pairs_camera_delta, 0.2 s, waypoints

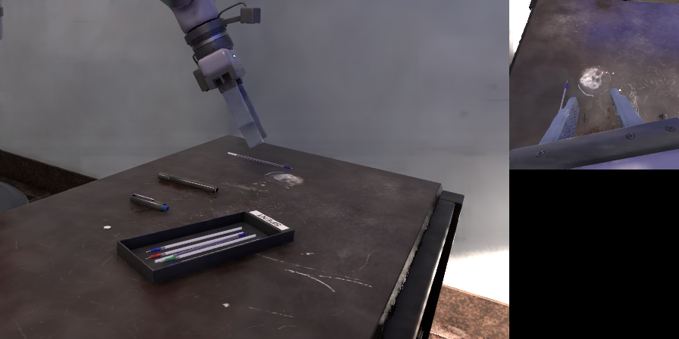R 2 -55 818, 43 89 15, -11 22 -97, 50. Camera 259, 11 -95 -30

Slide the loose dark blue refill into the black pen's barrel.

position x=+3 y=-8 z=+29 rotation rx=+1.5 ry=+5.0 rz=+3.0
